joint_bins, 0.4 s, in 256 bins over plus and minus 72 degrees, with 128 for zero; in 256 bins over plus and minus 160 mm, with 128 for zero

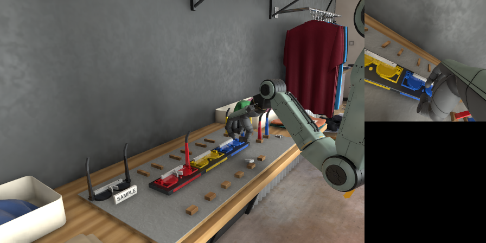R joints -1 3 129 5 -91 -5, 554 46 67, 8 2 -100, 99 14 8, 8, tips 22 37 129, 24 76 131, 8 52 89, -13 48 80. Torso joints 594. Base. Camera -265 715 436, 86 -44 -26, -47 -88 -5

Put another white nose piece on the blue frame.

128 128 128 128 128 128 157 129 90 144 125 164 143 128 128 128 128 128 128 128 128 128 128
